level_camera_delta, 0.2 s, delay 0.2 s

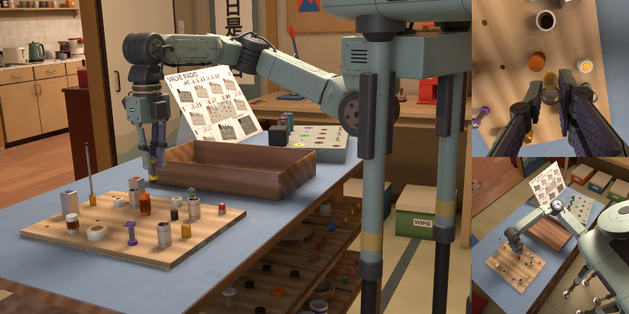R -200 300 1156, -1 100 0, 70 1 72, 17. Base. Camera 439, -1 25 97, 100 4 0

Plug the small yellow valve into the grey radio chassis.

R566485581500500499483 B500500500
